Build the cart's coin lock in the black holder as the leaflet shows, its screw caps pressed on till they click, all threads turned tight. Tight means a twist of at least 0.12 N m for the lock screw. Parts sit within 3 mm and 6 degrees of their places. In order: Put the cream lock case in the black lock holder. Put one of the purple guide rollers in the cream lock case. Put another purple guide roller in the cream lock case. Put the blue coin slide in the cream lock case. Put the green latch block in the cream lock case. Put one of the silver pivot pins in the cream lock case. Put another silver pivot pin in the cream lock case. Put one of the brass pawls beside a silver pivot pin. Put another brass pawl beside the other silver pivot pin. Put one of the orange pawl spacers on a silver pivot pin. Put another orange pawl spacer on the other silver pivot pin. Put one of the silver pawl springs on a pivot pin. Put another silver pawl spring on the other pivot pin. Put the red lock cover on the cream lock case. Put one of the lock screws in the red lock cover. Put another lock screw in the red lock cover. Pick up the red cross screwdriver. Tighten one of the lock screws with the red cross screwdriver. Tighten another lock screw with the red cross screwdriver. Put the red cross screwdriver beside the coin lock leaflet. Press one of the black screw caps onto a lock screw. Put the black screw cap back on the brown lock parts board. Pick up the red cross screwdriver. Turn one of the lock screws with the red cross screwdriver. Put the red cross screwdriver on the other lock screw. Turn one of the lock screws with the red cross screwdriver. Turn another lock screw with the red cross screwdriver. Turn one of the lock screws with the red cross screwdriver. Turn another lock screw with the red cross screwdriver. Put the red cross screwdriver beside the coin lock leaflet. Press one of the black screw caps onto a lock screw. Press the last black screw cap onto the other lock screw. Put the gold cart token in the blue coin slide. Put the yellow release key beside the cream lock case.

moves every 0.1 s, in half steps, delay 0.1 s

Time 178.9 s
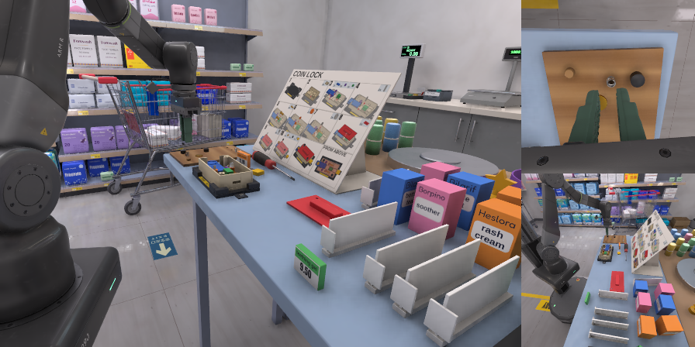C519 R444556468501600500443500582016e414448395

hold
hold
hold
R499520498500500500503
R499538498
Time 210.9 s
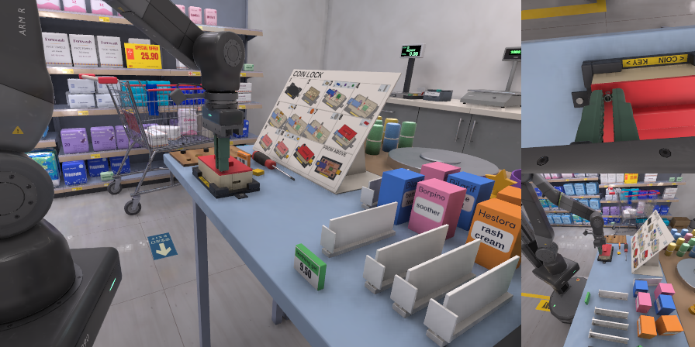C519 R478555404500600500451500587008e420438362

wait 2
R500500500500500500540
R500500500500500500540
R500500500500500500540
R499500498500500500540
R499500498500500500540
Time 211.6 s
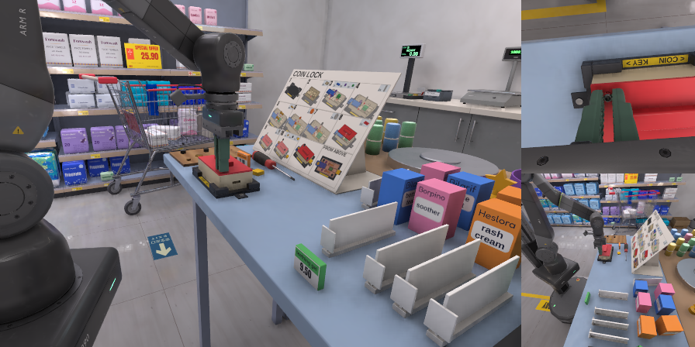C519 R478555404500600500451500587011e420438362

R500500500500500500540
R500500500500500500540
R500500500500500500540
R499498498500500500534
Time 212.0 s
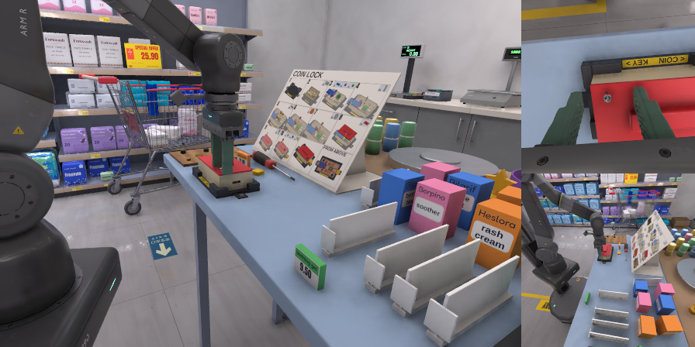C519 R478556404500600500451500587069e420438363

hold
hold
hold
R500490500
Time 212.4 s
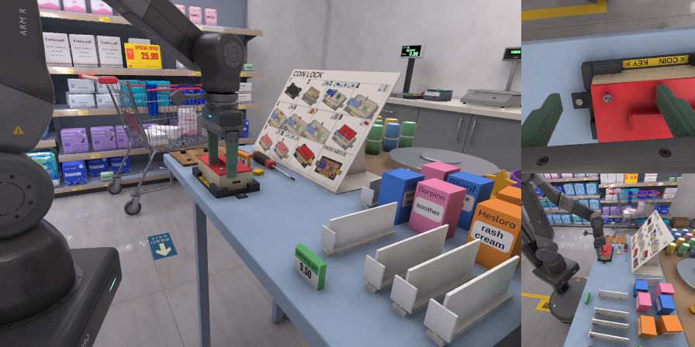C519 R478555404500600500451500587092e420438362

R500474500
R500468500501494498500
R499476504500484500500
R499486510500470500500
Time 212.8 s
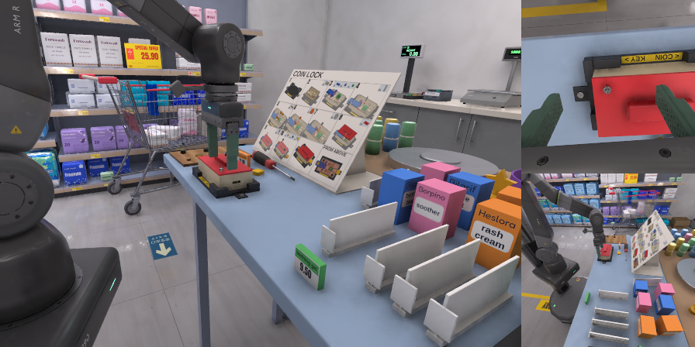C519 R478550404500600500447500585092e418437360

R499492518500456500500
R498494522500442500500
R497496526500430500500
R497498526500422500500
